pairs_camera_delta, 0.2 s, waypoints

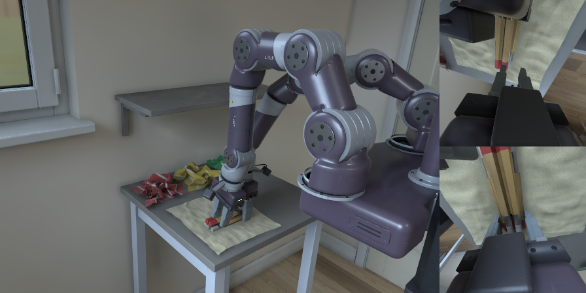R 66 212 1187, -4 94 35, -62 -30 72, 50. L 3 207 1077, -21 82 53, 59 53 -61, 28. Base. Camera 1407, 5 -94 -35

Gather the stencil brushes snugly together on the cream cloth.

R: position x=+0 y=+0 z=+0 rotation rx=+0.1 ry=+0.0 rz=-0.1 grip=-3 | L: position x=+11 y=+10 z=-18 rotation rx=-6.3 ry=+1.4 rz=-4.6 | base forward=+0 left=+0 turn_left=+0.0
